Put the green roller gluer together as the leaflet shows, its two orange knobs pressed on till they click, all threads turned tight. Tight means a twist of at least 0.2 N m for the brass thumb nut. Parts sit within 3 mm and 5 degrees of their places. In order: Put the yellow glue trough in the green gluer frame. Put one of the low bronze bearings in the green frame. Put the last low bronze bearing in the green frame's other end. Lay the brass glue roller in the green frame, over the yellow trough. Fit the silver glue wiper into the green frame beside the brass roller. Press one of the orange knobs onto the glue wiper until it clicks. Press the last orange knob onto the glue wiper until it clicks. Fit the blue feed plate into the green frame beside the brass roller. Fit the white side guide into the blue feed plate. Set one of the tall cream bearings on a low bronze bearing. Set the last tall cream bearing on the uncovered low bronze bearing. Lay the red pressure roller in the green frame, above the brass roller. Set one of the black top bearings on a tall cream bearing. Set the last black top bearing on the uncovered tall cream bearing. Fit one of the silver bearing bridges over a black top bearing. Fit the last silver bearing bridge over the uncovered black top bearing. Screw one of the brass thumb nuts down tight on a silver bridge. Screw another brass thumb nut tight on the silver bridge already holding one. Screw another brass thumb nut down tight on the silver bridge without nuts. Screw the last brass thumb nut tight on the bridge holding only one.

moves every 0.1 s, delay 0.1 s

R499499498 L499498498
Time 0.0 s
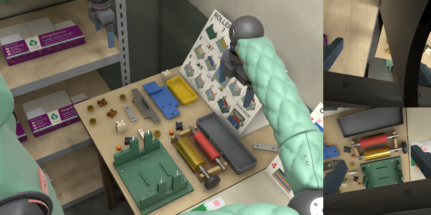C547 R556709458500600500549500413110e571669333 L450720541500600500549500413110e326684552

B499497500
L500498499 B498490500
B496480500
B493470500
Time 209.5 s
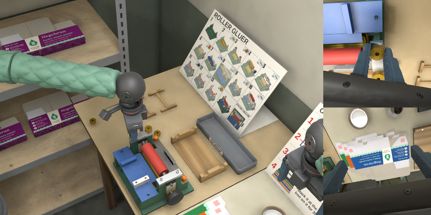C547 R583709369500600500549500413110e598668244 L479749449500600500479500598028e354689464

L500498498500496500500
L500498498500476500500
L500498498500455500500
L500498499501445500500
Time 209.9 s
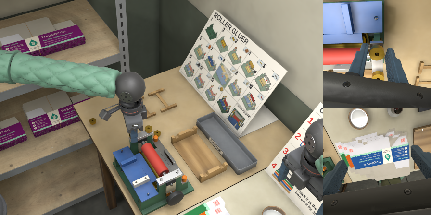C547 R583708369500600500549500413110e598668244 L479749448500600500468500595031e354689464

L500498499501443500500
L499498499500442500500
L499498499500441500500
L500498499500441500500e505500503
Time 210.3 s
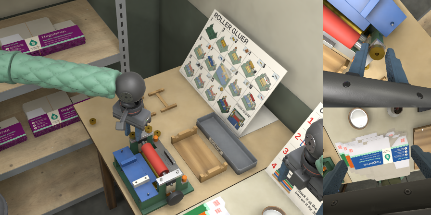C547 R583709369500600500549500413110e598668244 L479749449500600500410500543031e354690464

Re500506507 L500499498500443500500
L500498498500443500500
L499499498500443500500e506502503
L500498499500442500500
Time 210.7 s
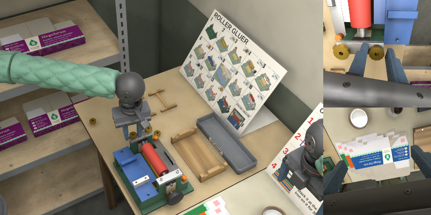C547 R583709369500600500549500413110e598669244 L479749448500600500408500461031e354690464

L499498499500442500500
L499498499500441500500
L500498499500442500500
L500498499500443501500
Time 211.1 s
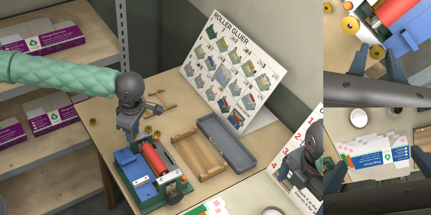C547 R583708369500600500549500413110e598669244 L479749449500600500469500405031e354689464

L500498498500442501500
L500498498500444500500
L499499499500442500500
L499499499500442500500e504499502
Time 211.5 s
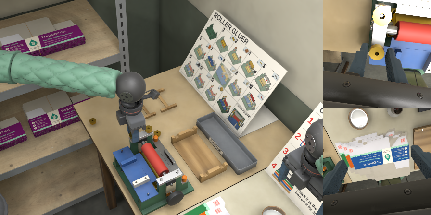C547 R583709369500600500549500413110e598669244 L479749448500600500548500413031e354690464

L499498499500441500500
L500497499501442500500
L500499498500442500500
L500498498500443500500
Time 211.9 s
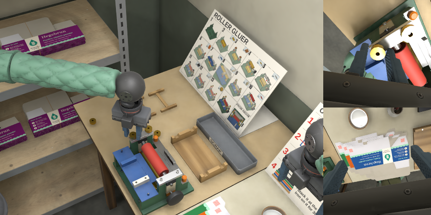C547 R583709369500600500549500413110e598668244 L479749449500600500598500479031e354689464

L499498499500441500500
L499498499500441500500
L500498499500447500500
L500498498501466500500
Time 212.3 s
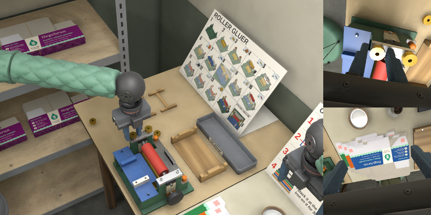C547 R583709369500600500549500413110e598668244 L479749449500600499581500558031e354689464

L500499498501486500500
hold
L499498499500500500470
L499498499
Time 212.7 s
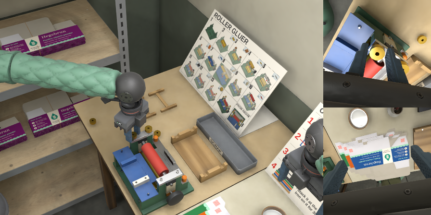C547 R583708369500600500549500413110e598668244 L479749448500600500560500580031e354689464

hold
hold
hold
hold
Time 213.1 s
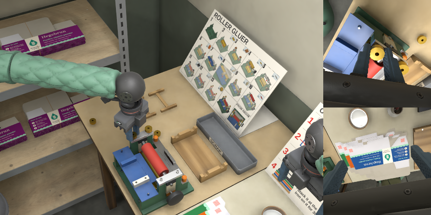C547 R583709369500600500549500413110e598668244 L479749449500600500560500580023e354689464

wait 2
L500498498500523500500
L500498498500546500500
L500498498500557500500
L499498498500557500500
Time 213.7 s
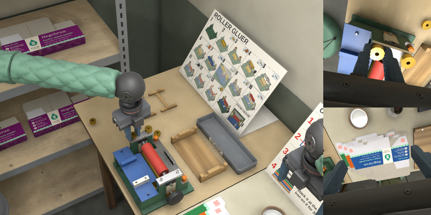C547 R583709369500600500549500413110e598668244 L479749449500600500587500549023e354689464

L499498498500557500500
L499498498500557500500
L499498498500557500500
L499498498500556500500
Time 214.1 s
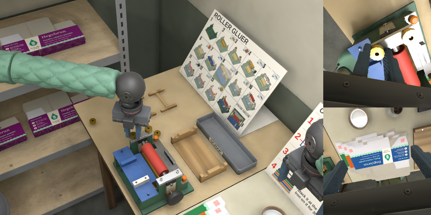C547 R583709369500600500549500413110e598668244 L479749449500600500595500469023e354690464

L499498498500557500500
L499498498500558500500
L499498498500557500500
L499498498500557500500
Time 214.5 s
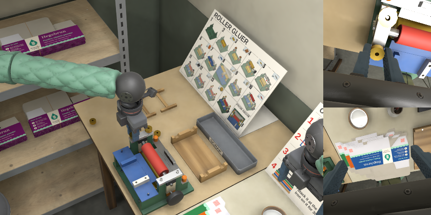C547 R583708369500600500549500413110e598668244 L480749449500600500542500409023e354690464

L499498498500557500500
L499498498500557500500e506501503
L498498499500558500500
L499498499500557500500
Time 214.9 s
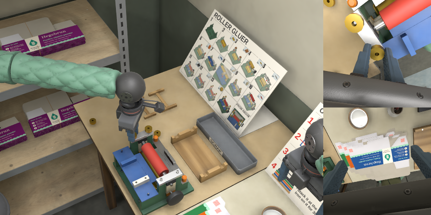C547 R583708369500600500549500413110e598668244 L480749448500600500462500408023e354690464

L499498499500557500500
L499498499500557500500
L499498499501557500500
L499498499501557500500
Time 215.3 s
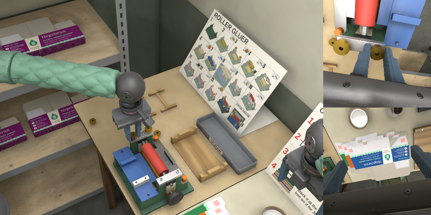C547 R583708369500600500549500413110e598668244 L479749449500600500406500465023e354690464

L499498498500558500500
L499498498500558500500
L499498499500557500500
L499498499500557500500
